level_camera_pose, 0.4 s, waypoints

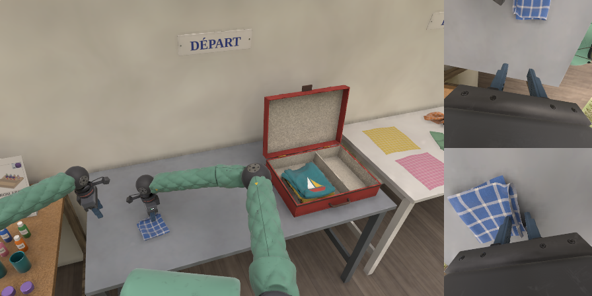R -321 1177 949, 2 100 -5, -44 5 90, 28. L -502 1010 840, 17 98 6, 32 0 -95, 41. Base. Camera 1192, 1 62 78, 100 -1 0
R420794487502600495456505590028 L375752460517598506532500405041 B500500500

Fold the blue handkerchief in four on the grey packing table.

R420795487502600495456505590023
